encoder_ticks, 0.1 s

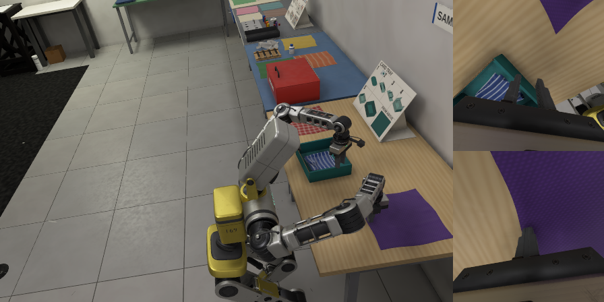R joints 115 10 -121 75 -58 73 -38, 501 -40 814, 0 0 -100, 100 3 0, 0. L joints 124 42 -109 93 -65 94 -1, 451 208 927, 0 0 -100, -75 -66 0, 30. Torso joints 228. Base. Camera 12 -1025 2006, -4 80 -59, 99 -7 -15
3355,2157,668,2904,1387,2878,1620,0,3464,2528,810,3112,1310,3119,2040,30,228,0,0,2048

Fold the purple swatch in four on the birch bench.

3355,2157,669,2902,1388,2880,1618,0,3462,2525,811,3109,1309,3118,2035,30,228,0,0,2048
